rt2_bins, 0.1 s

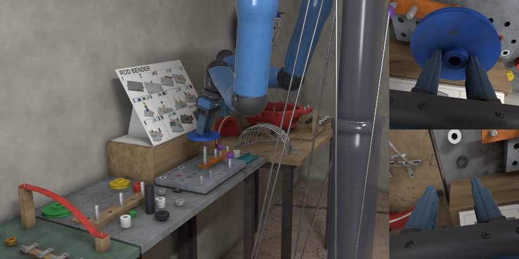R 502 -289 181, 0 0 -100, -10 99 0, 48. L 429 -23 174, 28 3 -96, -11 99 0, 35. Base. Camera -472 1233 546, 58 -78 -23, -80 -59 -2

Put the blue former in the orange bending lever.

0 128 128 128 128 128 128 125 128 128 128 128 128 128 255 128 128 128
